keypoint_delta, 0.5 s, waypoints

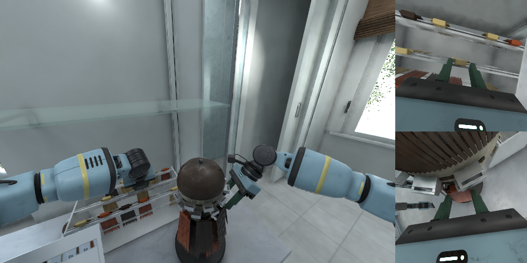R 102 392 363, -59 80 -9, -15 1 99, 46. L -251 427 469, -23 87 44, 88 0 47, 39. Base. Camera 597, 0 34 94, 100 0 0

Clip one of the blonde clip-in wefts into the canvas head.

R497503500499500512503500488 L498508505 B500500500
